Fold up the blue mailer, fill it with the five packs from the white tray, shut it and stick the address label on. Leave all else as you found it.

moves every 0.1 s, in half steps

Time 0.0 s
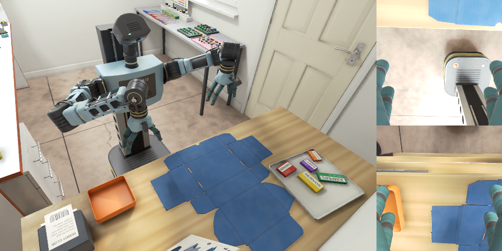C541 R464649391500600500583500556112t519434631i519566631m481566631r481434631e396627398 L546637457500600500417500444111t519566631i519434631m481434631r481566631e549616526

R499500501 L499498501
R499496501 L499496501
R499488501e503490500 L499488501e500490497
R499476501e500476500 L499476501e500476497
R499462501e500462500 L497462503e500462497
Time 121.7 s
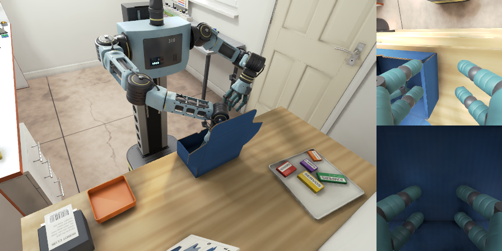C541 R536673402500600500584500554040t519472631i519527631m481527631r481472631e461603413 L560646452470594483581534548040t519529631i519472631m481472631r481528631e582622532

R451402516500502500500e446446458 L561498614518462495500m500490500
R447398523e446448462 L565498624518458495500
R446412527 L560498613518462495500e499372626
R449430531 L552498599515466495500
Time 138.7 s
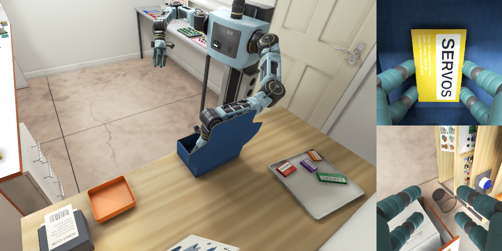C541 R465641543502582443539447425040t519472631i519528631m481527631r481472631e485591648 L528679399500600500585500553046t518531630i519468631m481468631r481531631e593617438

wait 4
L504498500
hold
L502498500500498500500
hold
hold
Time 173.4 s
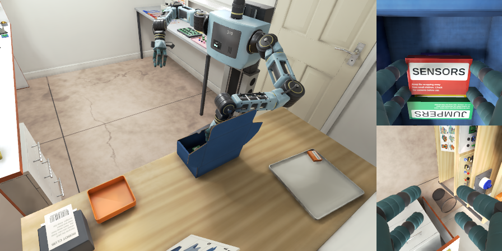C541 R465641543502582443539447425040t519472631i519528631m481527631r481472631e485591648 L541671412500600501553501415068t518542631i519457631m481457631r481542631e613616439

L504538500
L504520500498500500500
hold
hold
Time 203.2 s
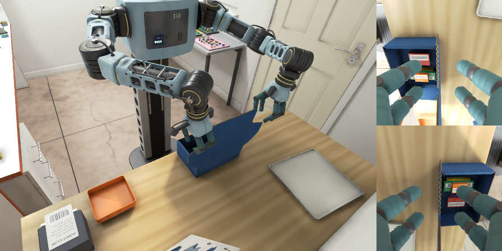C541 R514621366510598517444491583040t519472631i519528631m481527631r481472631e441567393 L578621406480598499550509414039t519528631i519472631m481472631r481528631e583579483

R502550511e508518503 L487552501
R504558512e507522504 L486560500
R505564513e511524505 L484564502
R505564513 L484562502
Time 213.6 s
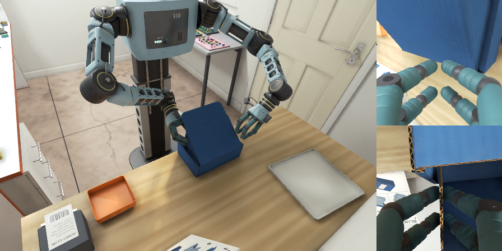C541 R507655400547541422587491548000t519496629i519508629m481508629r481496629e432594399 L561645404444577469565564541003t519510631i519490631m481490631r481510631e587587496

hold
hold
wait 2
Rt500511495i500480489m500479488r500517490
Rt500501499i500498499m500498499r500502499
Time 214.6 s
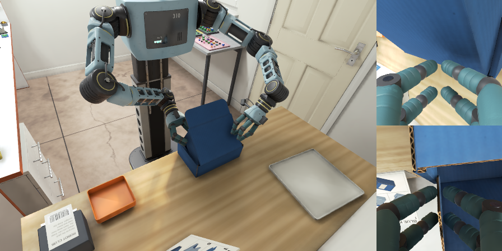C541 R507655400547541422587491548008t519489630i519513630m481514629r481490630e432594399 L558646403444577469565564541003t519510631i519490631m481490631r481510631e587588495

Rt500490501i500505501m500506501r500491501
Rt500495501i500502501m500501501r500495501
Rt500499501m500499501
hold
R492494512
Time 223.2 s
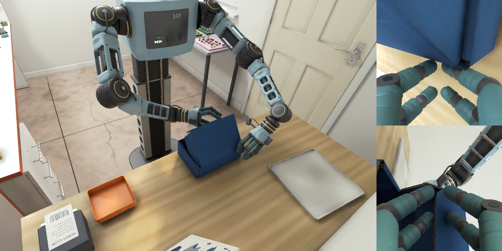C541 R541648429597492476494401510012t519486631i519514631m481519632r481485631e439605407 L566663394444577470565564540004t518510631i519490631m481490631r481510631e573594479

R493488510562500537500t500494500i500506500m500504498 L478452507
R494484508562500537500t500496500i500505500m500502499r500498500e474458468 L479460510e528484524
R494482508562500537500m500499499e482450466 L484468513i500501500
R496482507562500537500m500496499e489444466 L488476514t501500500
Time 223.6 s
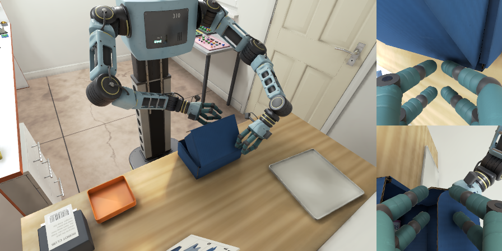C541 R540647430596517477513403479022t519480631i519519631m481525631r481480631e434599402 L564657395444577469566564540004t518510631i519489631m481490631r481510631e578592484

R497482505560498536500m500495499e495440468 L490480515
R499482502554498532500m500493499e500440471 L491482513
R500484500544500525500t500503500i500497500m500495500r500503500e504444476 L492482512
R502486497526500515500e505464486 L493484510
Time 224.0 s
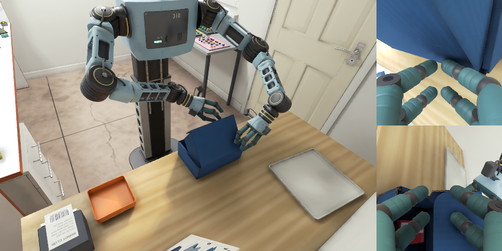C541 R540644431590543488531421448023t519481631i519520631m481521630r481480631e433589397 L562653397444577469565564540003t519510631i519490631m481490631r481510631e581591487

R503490495508500506500t500504500i500495500m500492501r500505500e502484494 L493484510
R502494494492500494500t500504500i500495500m500492501r500505500e499504502 L493486510t500501500
R503498495478498490500t500504500i500495500m500497501r500505500 L494488508
R503504499465494505500t500504500i500495500m500496500r500505500 L496494507
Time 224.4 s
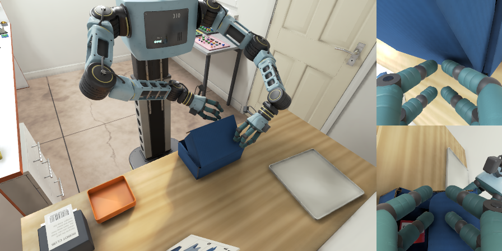C541 R540643430590543488531420449013t519486631i519514631m481514631r481486631e433588397 L561651399444577469565564540003t519510631i519490631m481490631r481510631e583590489

R505510503456488526500t500504500i500496500m500496500r500504500 L496496507
R505510503451484537500t500505498i500492497m500490497r500510496e577430494 L494500508
R504514505451482537500t500512494i500481490m500479490r500522489 L493502510
R498520506458486520500t500516490i500474483m500473483r500529482 L491504513
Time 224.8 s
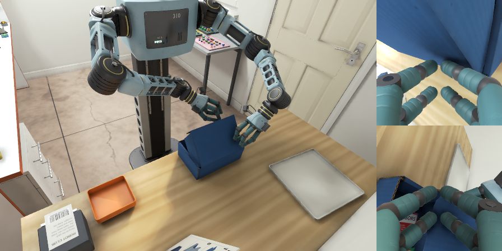C541 R541645431583552483547416473000t519492629i519506629m481506629r481492629e444581396 L561651399443577469565564540001t518508630i519490631m481490631r481510631e583590490

R494526508466490496500t500512493i500481488m500482488r500522487 L490504515t501503501
R492530509476496474500t500509495i500485491m500485491r500519489 L487506515t501504502
R489532509483498462500t500497504i500506504m500506504r500494503e481576521 L487508515
R487534508488500461500t500499501i500498500m500498500r500504499 L487510515t501505502
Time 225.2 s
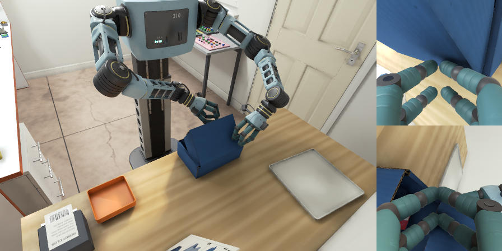C541 R540649432587545479544411488000t519493628i519504627m481504627r481494628e445587398 L560651401444577469565564540001t518508630i519490631m481490631r481510631e584590492

R489534509490500464500t500507497i500488494m500487494r500515493 L489512517t501505502
R490532510493500471500t500501500i500499500m500499500r500502500 L488512518t501506502
R490530510495500479500t500506498i500492497m500492497r500510496e483552525 L487512520t501507503
R490526510t500510496i500486493m500486493r500517492e482540519 L484512523
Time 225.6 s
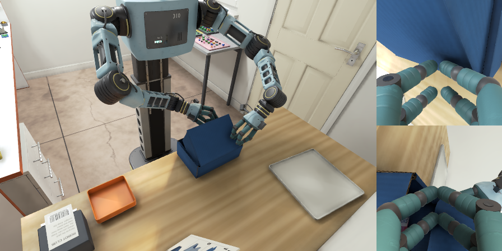C541 R539654434594525477524403494000t519492630i519505629m481505629r481492630e442598403 L558652403443577469565564540001t518507630i519490631m481490631r481510631e585590495

R490522510499500497500t500498501i500505502m500506502r500498501e484530513 L482510526t502508503
R496514507m500507503e490516508 L485510522t502508503
R498510503m500506502r500497501 Lt502509503
Rt500499501m500505502r500496501
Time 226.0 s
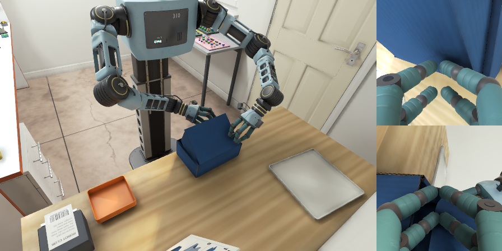C541 R537657435594524476523403494002t519491630i519508630m481507629r481493630e440601405 L557653406444576469565564540001t518508630i519490631m481490631r481510631e586591497

Rm500505503r500495502 Lt502510504
Rm500505503r500493502 Lt502510504
Rr500492502 Lt502511504
Rr500491502
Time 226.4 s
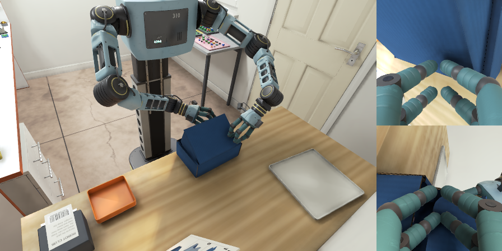C541 R537657435594524476524403494003t519490631i519510631m481508630r481495630e440602405 L557653406443576469565565540001t519508631i519490631m481490631r481510631e586591497

Rm500505503r500490503 L494506505
Rm500505502r500489503 L494500505500498500500t501511503
Rr500488503 L492490509500494500500
Rm500506502r500487503 L485478519
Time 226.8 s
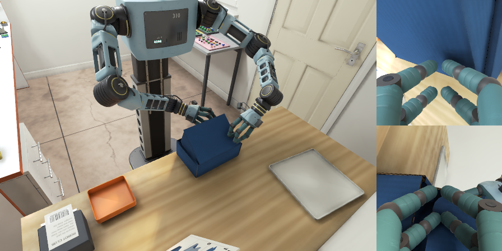C541 R537657435594524476524403494003t519490631i519510631m481509631r481494630e440602405 L556652406444576469565565540004t519510631i519490631m481490631r481510631e586590498

Rr500486503 L478470533501496498500
Rr500486504 L471466543
Rr500485504 L469468546t501503501
R501502498m500506502r500485504 L471478543t501502501
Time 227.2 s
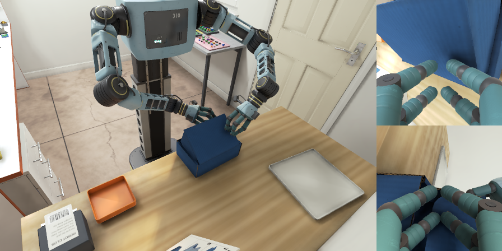C541 R537657435594524476524403495003t519490631i519510631m481509631r481493630e440601405 L553646412445577467564564542009t519516633i519490631m481490631r481510631e590587505

R500502500r500484504 L474492538t501501500
R499502502 L479506531t501500500e506494519
R498502503m500507502r500485503 L481514524t501500500
R495502504r500485503 L485518519
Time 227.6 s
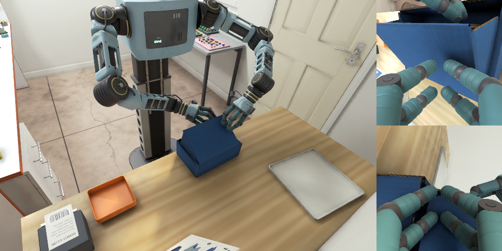C541 R537657436594524476524403494003t519490631i519510631m481509631r481490631e440602405 L550645417445577467564564542006t519512632i519490631m481490631r481510631e591586509

R494502505 L486522517t501501501
R493502507 L487524515
R493500507r500489502 L487524515
Rm500508502 L489518512
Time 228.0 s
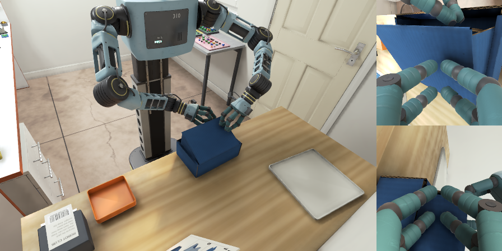C541 R536657437594524477523403494003t519490631i519510631m481509631r481486632e439602405 L548649419445577467564564542002t519509631i519490631m481490631r481510631e591587510

R497500501500500500500
Rr500494501
Rm500509503r500496501 Lt501506502
Rm500510503r500498501
Rr500499501 Lt500507502
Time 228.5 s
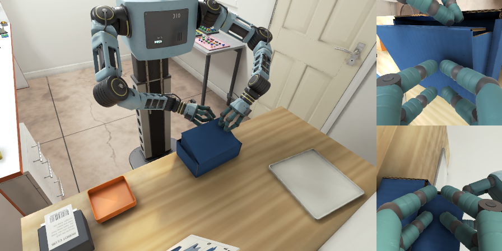C541 R536657438594524477524403494003t519490631i519510631m481508630r481484632e439603405 L548649420445577467564564542001t519508631i519490631m481490631r481510631e591587510

R492496502r500500501
R472488510500498500500m500511503r500501500
R447480510501494506500m500510503r500503499e451488483 L495508504500500500500t501508502
R423474499500488517500m500505502r500506499e420466468 L495514504
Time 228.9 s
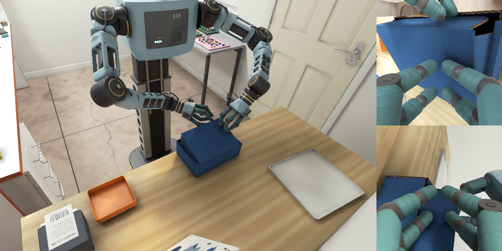C541 R533656439594525477524403494003t519490631i519510631m481515632r481484633e436602404 L547650420445577468564564542003t519510631i519490631m481490631r481510631e591587510

R408468483503480528500m500495499r500505498e387442460 L494518505
R397462466502472536500m500493498r500504499e363416460 L496522507
R392456456504466541500m500493498e353390468 L494524508
R388454451505464542500e354374483 L494524508t500503501
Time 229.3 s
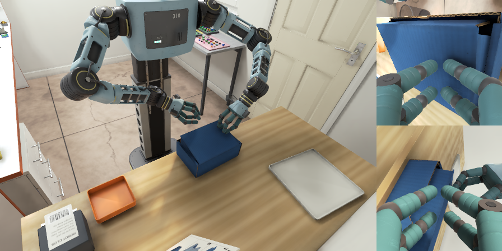C541 R515651434590543490544410498003t519490631i519510631m481512632r481489631e415590397 L547653420445577467564564542005t519512631i519490631m481490631r481510631e590588511

R406456460505468535500e383386498 L494524508
R442468478505478521500e430424503 L496524507t499502501
Re469464503 L496526507
R493494500502496504500 L498526506t499501501
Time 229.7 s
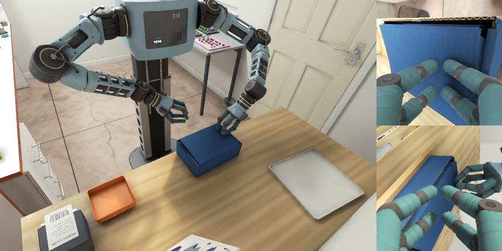C541 R503646429582557504557418503003t519490631i519510631m481511631r481490631e400575397 L546657422445577468564564542005t518512631i519490631m481490631r481510631e590590511

L497522505t500501501
Lt500501501
L498506503t501501501
hold
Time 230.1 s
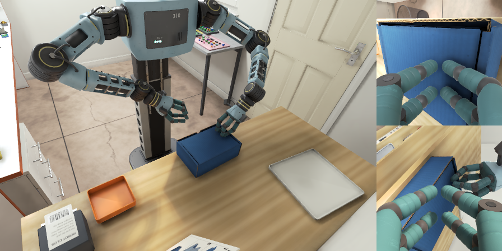C541 R503646429582557504557418503003t519490631i519510631m481511631r481490631e400575397 L546660422445577467564564542004t518510632i519490631m481490631r481509630e589591511

R499498502 Lt501501501
Lr500502501
R494498498t500495500i500505500m500504500r500495500 Lt500502500
R464498471503508507500t500483500i500517500m500516500r500484500e453488519 L499500502499500502500t500502500r500503501
R429498437508518513500t500477500i500523500m500522500r500478500e410478543 L499500502498500503500
R401498411509526518500e384462561 L499500502497500505500
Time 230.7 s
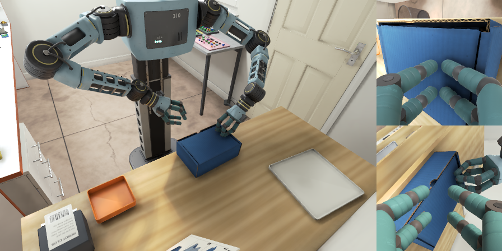C541 R498646425580560502560420500029t519477631i519522631m481521632r481479631e393573400 L546660422444576467564565542003t519510631i519490631m481490631r481508630e589591511

R387496399511530520500e389460575 L499500502496500507500r500504502
R385494395509532518500i500505500e394466585 L502500501496500507500r500504502
R389494396509532518500e403486596 L502502501496500507500r500504502
R390494399510532517500e417500598 L502502501496500507500
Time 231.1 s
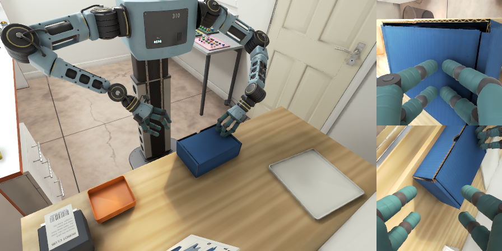C541 R481646409573568493567427486050t519467631i519533631m481532631r481468631e374568414 L546660422442574466562568540004t519511631i519490631m481490631r481509631e589592512

R389494400510532517500e432502589 Lr500505502
R385494398509534516500e449494574 L502502501497500505500t500501500
R382496396508534517500 L502502501496500507500
R382496393506534516500 Lr500506502
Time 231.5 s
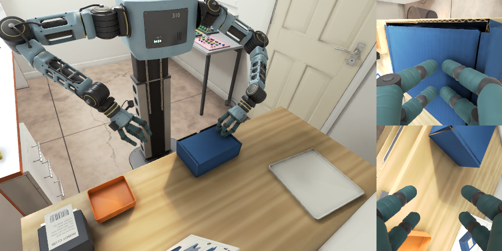C541 R463645392565575484569434469050t519467631i519533631m481533631r481467631e365567428 L546660422439571464559570539004t519511631i519490631m481490631r481509631e589593513

R383496394506536516500
R383496394504536515500
R383496394504536515500 Lt500500501r500507502
R383496394503536514500
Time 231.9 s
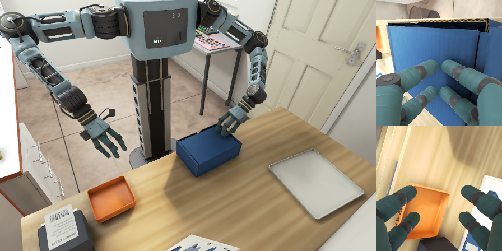C541 R443645374554581475566441453050t519467631i519533631m481533631r481467631e362566433 L546660422438569463558572538004t519511631i519490631m481490631r481508631e589593513

R383496394503538514500 Lr500508502
R383496394501538513500
R385496395500538514500e508504484 Lt500501500
R386496394498538513500e511506476 Lr500508503
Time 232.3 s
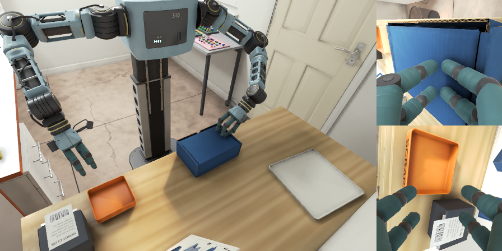C541 R421644354541585466558447438050t519467631i519533631m481533631r481467631e363566432 L546660422438569463558572538003t519510632i519490631m481490631r481509630e589593513

R389498396498538513500 Lt500501499
R415514404498532511500 Lr500509503
R447532418497524508500
R475532444 Lt500499500r500509503
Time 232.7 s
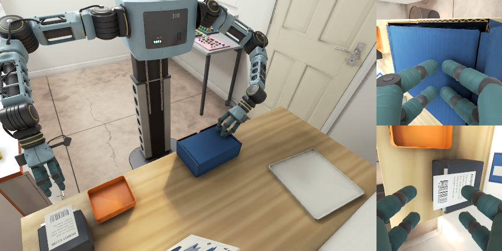C541 R406646337529587459548450428050t519467631i519533631m481533631r481467631e366566425 L546660422438570463558572538004t519511631i519490631m481490631r481509630e589593513

Lt500499500
Lr500510503
hold
hold
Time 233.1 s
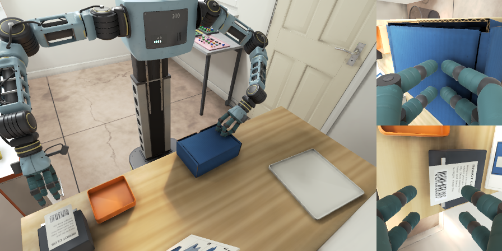C541 R405649333527587458547450427050t519467631i519533631m481533631r481467631e368567422 L546660422438569463558572538003t519510631i519490631m481490631r481509630e589593513

hold
Lr500510503
Lr500511504
R503500502
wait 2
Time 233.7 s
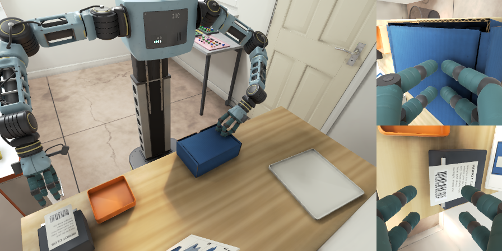C541 R405649333527587458547450427050t519467631i519533631m481533631r481467631e368567422 L546660422438569463558572538003t519510631i519490631m481490631r481509631e589593513

R503498502
hold
Lr500512503
hold
R501506498
R504524493 Lr500512504
